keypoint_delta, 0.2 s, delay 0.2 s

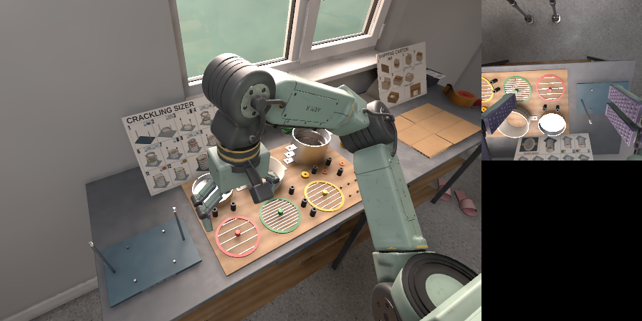R -3 387 276, 0 100 0, -90 0 -44, 120. Base. Camera 736, 0 69 73, 100 0 0

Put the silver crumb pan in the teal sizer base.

R500500500 B547566515
